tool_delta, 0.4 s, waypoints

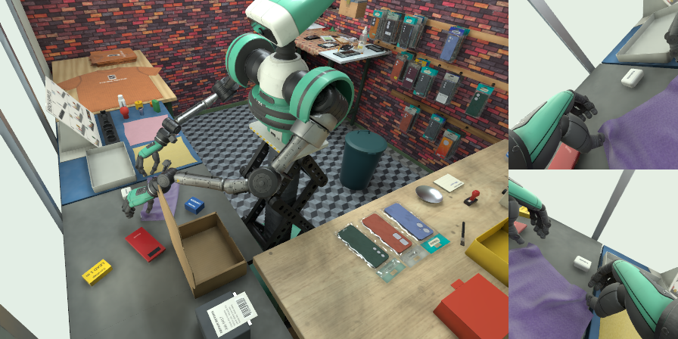R -437 818 970, -6 96 -28, -89 -18 -43, 12, tips 16 38 121, 21 64 124, 4 66 124, -12 67 121, -28 69 110. L -414 821 756, -18 98 3, 98 18 9, 38, tips 15 -19 124, 21 -72 125, 4 -72 125, -12 -72 122, -28 -74 110. Base. Camera 869, 1 63 77, 100 -2 0

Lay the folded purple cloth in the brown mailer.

R528455452501500500538t499476503i500515501m500513501r500513500l500512500 L502541446499500500512t500505500i500494500m500494500r500492500l500492500 B500500500
